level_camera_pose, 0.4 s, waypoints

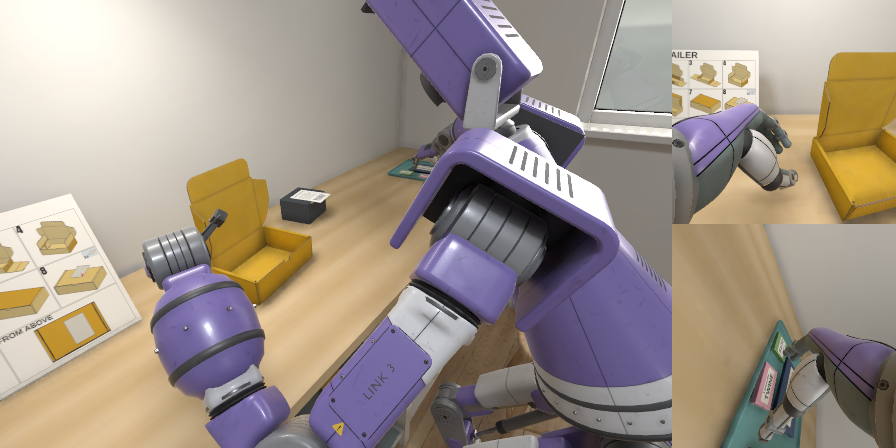R 357 457 1367, 32 82 47, -79 -5 62, 96, tips 15 -12 123, 24 105 125, 7 106 125, -10 40 66. L -282 375 553, 13 81 57, 91 13 -39, 32, tips 15 -23 124, 24 -70 125, 6 -70 125, -10 -40 66. Base. Camera 516, -2 45 89, 100 4 0
R589614592532582547421495562096t500500500i500500500m500500500r500500500 L430594388513581557591513461032t500500500i500500500m500500500r500500500 B500500500

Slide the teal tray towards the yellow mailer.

R591623596533582547422496562096i500501500 L430594389513581557591513461033m500499500
